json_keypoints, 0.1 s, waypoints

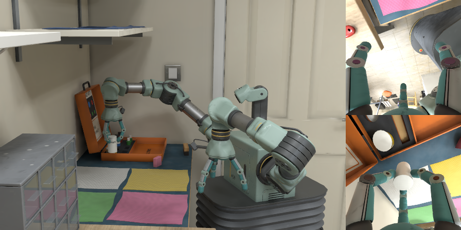R 510 -457 122, 0 0 -100, -25 97 0, 36, tips 0 -27 146, 23 13 146, -22 12 146. L 301 232 134, 0 0 -100, -17 -99 0, 142, tips 0 82 147, 71 -41 147, -71 -41 147. Base. Camera 888 1431 643, -33 -92 -21, -94 33 0
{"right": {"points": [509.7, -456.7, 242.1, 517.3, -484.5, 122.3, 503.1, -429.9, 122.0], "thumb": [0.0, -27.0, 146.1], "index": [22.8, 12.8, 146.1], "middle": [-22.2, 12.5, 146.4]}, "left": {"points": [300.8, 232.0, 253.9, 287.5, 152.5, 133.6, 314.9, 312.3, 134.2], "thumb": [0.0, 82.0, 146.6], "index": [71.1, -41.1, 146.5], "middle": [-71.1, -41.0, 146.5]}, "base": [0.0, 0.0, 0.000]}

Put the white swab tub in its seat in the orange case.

{"right": {"points": [488.9, -484.7, 254.1, 493.9, -504.6, 134.1, 483.3, -464.5, 134.2], "thumb": [0.0, -16.1, 142.0], "index": [9.3, 5.2, 139.8], "middle": [-8.2, 4.6, 140.6]}, "left": {"points": [300.7, 231.7, 253.6, 287.7, 151.5, 133.7, 314.2, 311.5, 133.6]}, "base": [-0.4, 0.2, 0.000]}
